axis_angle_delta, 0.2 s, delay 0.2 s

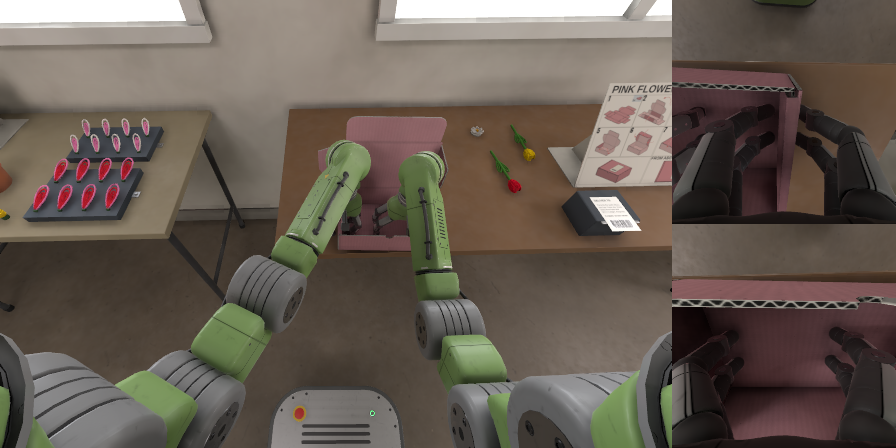R 575 -176 780, 14 1 -99, -3 100 1, 101, tips 18 -58 146, 18 59 147, -18 58 146, -18 -58 146. L 562 -12 794, 3 5 -100, -2 100 5, 20, tips 18 19 146, 18 -18 146, -18 -18 147, -18 18 146. Base. Head 0 55. Camera 102 0 1465, 57 0 -82, 0 -100 0

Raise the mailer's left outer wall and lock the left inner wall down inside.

right position: -0.1 0.0 -1.1; rotation: -0.88 -0.21 -0.43 0.9; gripper: 9.8; thumb: 0.1 0.0 0.1; index: 0.0 -0.3 0.2; middle: 0.0 0.0 0.0; ring: 0.0 0.0 0.0
left position: -0.4 0.0 4.8; rotation: -0.98 -0.01 -0.18 4.3; gripper: 2.8; thumb: 0.0 0.4 0.0; index: 0.0 -0.5 0.0; middle: 0.0 -0.5 0.0; ring: 0.0 0.5 0.0
base: 0.0 0.0 0.0
